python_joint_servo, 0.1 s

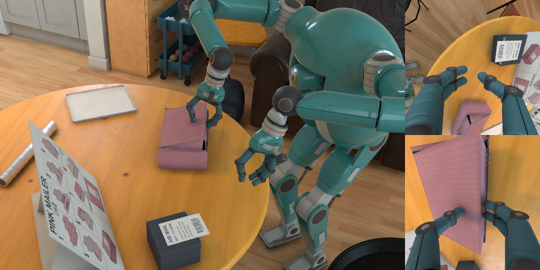R joints 119 49 -88 105 -94 82 112, 506 -70 115, 19 -10 -98, -85 47 -22, 37, tips 0 -26 145, 12 28 147, -12 27 147. L joints 111 86 -80 109 -91 71 41, 559 292 181, 33 -3 -94, 93 -15 33, 19, tips 0 18 145, 12 -17 147, -12 -17 147. Torso joints 402. Base. Camera 1098 989 970, -39 -69 -60, -88 46 4
right.servo_j([2.069, 0.848, -1.539, 1.836, -1.641, 1.432, 1.951])
right.gripper.move(0.037)
right.move_thumb(0.000, -0.026, 0.145)
right.move_index(0.012, 0.028, 0.147)
right.move_middle(-0.012, 0.027, 0.147)
left.servo_j([1.935, 1.509, -1.404, 1.900, -1.589, 1.242, 0.710])
left.gripper.move(0.019)
left.move_thumb(0.000, 0.018, 0.145)
left.move_index(0.012, -0.017, 0.147)
left.move_middle(-0.012, -0.017, 0.147)
torso.move(0.402)
base.move(0.000, 0.000, 0.000)

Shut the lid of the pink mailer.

right.servo_j([2.060, 0.859, -1.513, 1.795, -1.571, 1.434, 1.888])
right.gripper.move(0.057)
right.move_thumb(0.000, -0.041, 0.146)
right.move_index(0.012, 0.040, 0.147)
right.move_middle(-0.012, 0.038, 0.147)
left.servo_j([1.947, 1.442, -1.423, 1.753, -1.690, 1.120, 0.706])
left.gripper.move(0.018)
left.move_index(0.012, -0.018, 0.147)
left.move_middle(-0.012, -0.018, 0.146)
torso.move(0.400)
